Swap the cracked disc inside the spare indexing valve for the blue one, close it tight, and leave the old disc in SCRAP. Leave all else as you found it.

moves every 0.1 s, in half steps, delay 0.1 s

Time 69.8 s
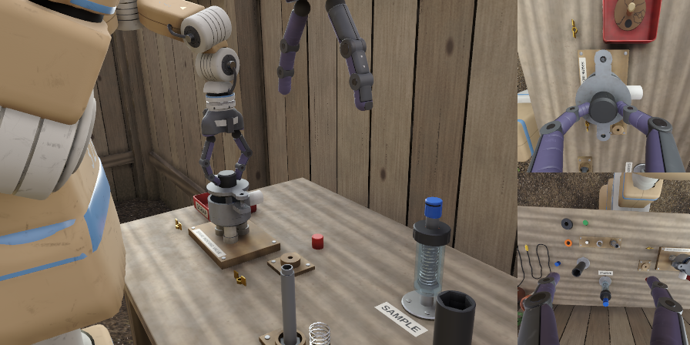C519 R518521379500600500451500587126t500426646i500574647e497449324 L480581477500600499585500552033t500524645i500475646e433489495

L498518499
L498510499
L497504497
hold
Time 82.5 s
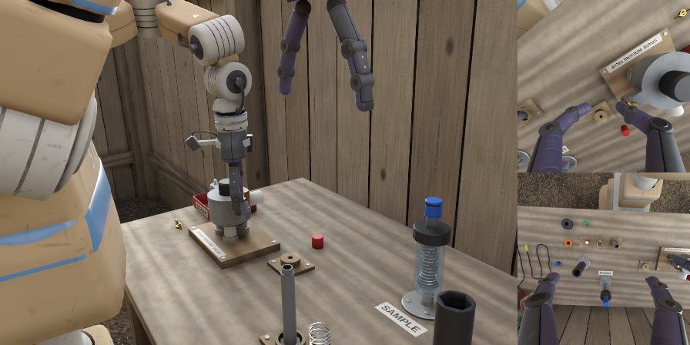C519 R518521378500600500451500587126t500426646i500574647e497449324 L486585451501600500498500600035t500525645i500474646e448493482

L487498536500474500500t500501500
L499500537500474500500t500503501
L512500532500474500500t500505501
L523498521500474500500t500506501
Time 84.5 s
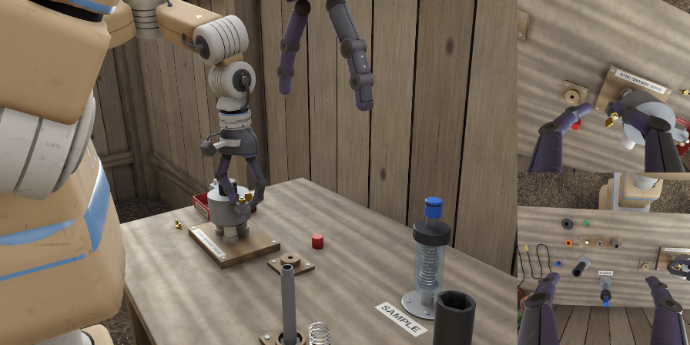C519 R518521378500600500451500587126t500426646i500574647e497449324 L488585457501600501419500559032t500523645i500474646e447494483

L520500535500476500500t500506501
L526498529501476498500
L532498523501476498500t500503501
L536498513500476500500
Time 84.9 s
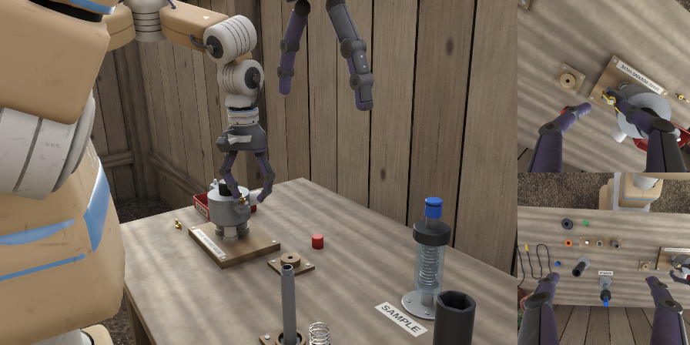C519 R518521378500600500451500587126t500426646i500574647e497449324 L492585463500600500410500543040t500530646i500474646e446495484

L536498503500476500500t500498500
L531498490501474498500t500496499
L522496479501474498500t500495499
L506496472501476498500t500494499e513498480
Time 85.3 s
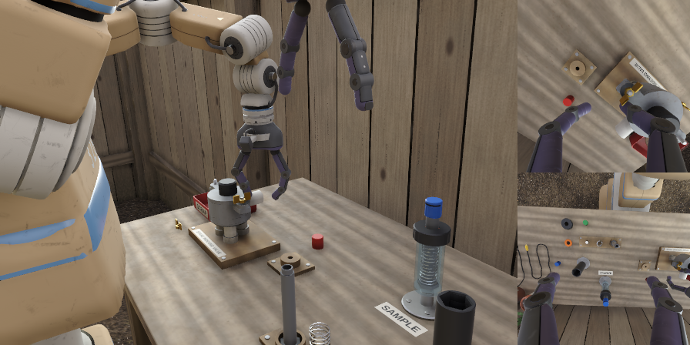C519 R518521379500600500451500587126t500426646i500574647e497449324 L499586464500600500403500526041t500532647i500474646e450497480

L490498467500476500500t500494499e505490489
L479498469498474499500t500495499e498492499
L470498474498474499500
L463498486500474500500
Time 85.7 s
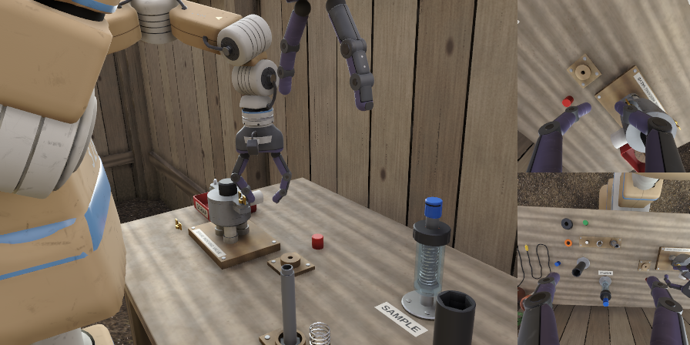C519 R518521379500600500451500587126t500426646i500574647e497449324 L498586459500600500401500511034t500524646i500474646e451496478

L461498500500474500500t500503500
L468498514500476500500t500504501
L474500524500476500500t500505501
L486500527500480500500t500506501
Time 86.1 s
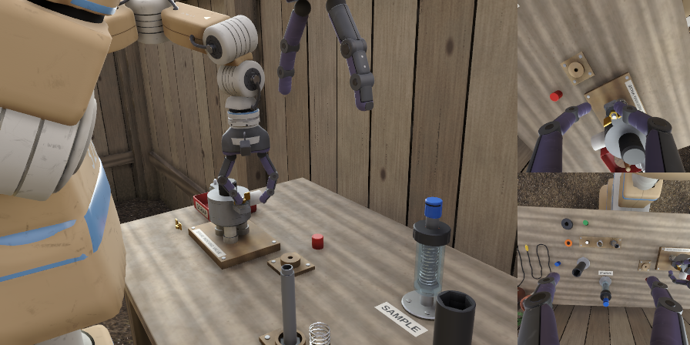C519 R518521378500600500451500587126t500426646i500574647e497449324 L491586458501600500400501490033t500523645i500474646e448496483

L495498526500484500500t500505501
L496498514500490500500t500505501
L493498501e502492495
Lt500502501
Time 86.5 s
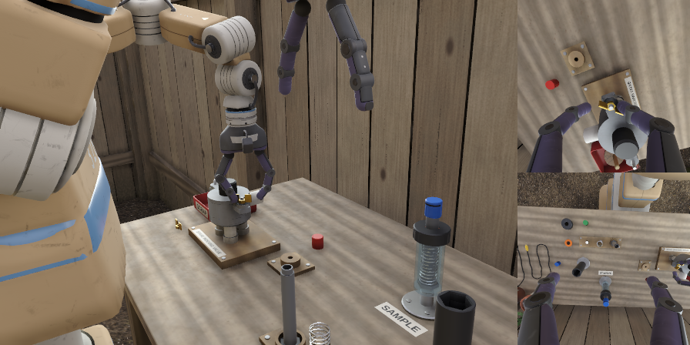C519 R518521378500600500451500587126t500426646i500574647e497449324 L490586462501600500402501480038t500528646i500474646e446497486

Lt500499500
L498498499500500500500t500498500
Lt500498499
Lt500493499i500505500
L496496498t500489500
L494496499t500493500
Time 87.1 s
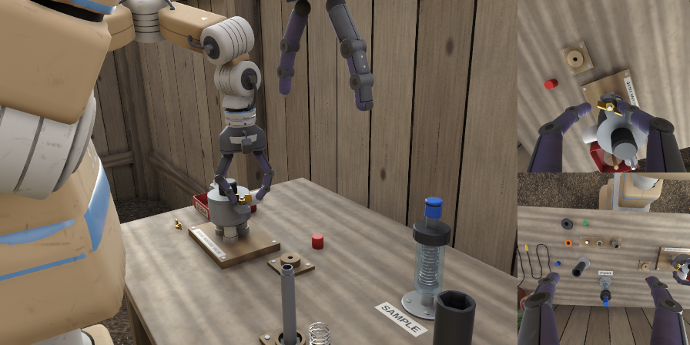C519 R518521379500600500451500587126t500426646i500574647e497449324 L490586462500600500402500480038t500528646i500474646e446496485

L492496499t500495500i500505500
L491498500t500496499
L491498500500506500500t500498499i500501500
L491498500500512500500t500495498i500505498
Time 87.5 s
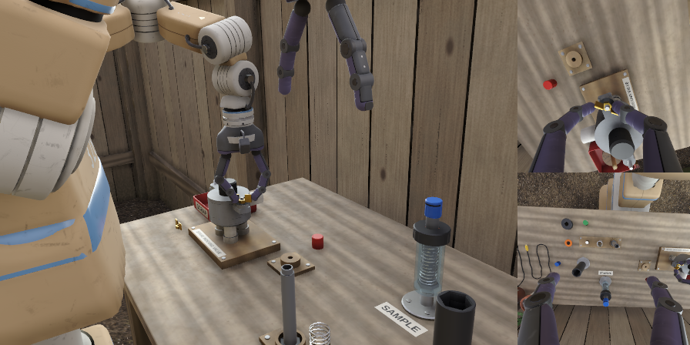C519 R518521378500600500451500587126t500426646i500574647e497449324 L489586462500600500402500480023t500520646i500480647e445496486

L491496500500522500500t500491497i500512496
L493496501500536500500
L496496500500566500500t500496499i500505499
L496498498500592500500t500497500i500502500
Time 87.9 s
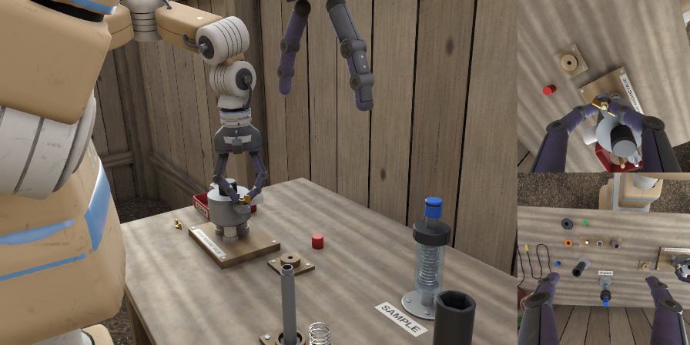C519 R518521379500600500451500587126t500426646i500574647e497449324 L488586462500600500400500496011t500514644i500487644e444495487

L498498499500608500500i500501500e503480488
L498496499500610500500t500498500i500501500
L498496499500610500500t500499500
L499498497500610500500i500501500
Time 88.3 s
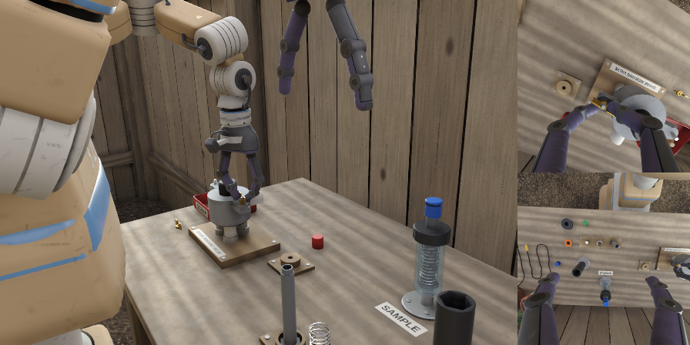C519 R518521379500600500451500587126t500426646i500574647e497449324 L488586462500600500416500554010t500514645i500486645e444491485

L499498497501610498500t500498499e505480485
L496498498501610498500
L496498498500612500500t500499500i500500501
L499498497500610500500i500499501e503494493
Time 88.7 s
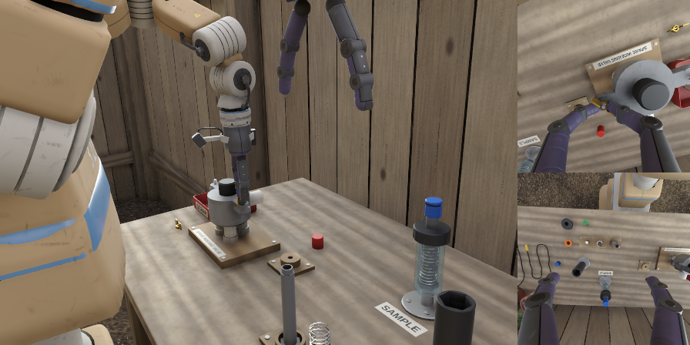C519 R518521379500600500451500587126t500426646i500574647e497449324 L488586462500600500479500598011t500514645i500486645e444487483

L498498499500610500500
L498498499501612498500e503504499
L497498497501610498500t500499500
L497498497500612500500t500501500i500499500e504510502
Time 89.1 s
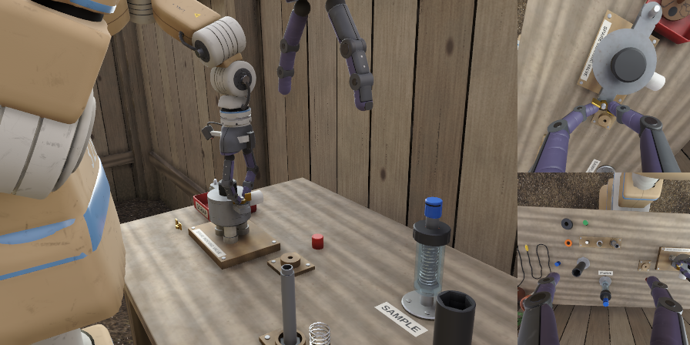C519 R518521379500600500451500587126t500426646i500574647e497449324 L488586462500600500562500579012t500514646i500485646e445486482

L498498499500610500500
L498498499500612500500e502506501
L499498497501610498500
L497498497501612498500e503504499
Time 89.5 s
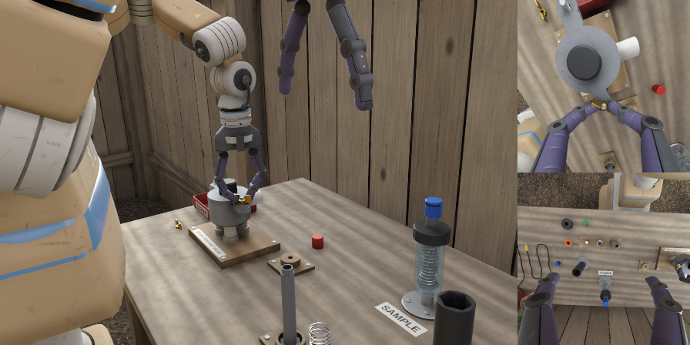C519 R518521379500600500451500587126t500426646i500574647e497449324 L488586462500600500599500512015t500515646i500484646e445486482

L496496498500610500500
L496498498500610500500e503504499
L499498497500612500500t500499500e503504499
L497498497500606500500t500501500e502506501
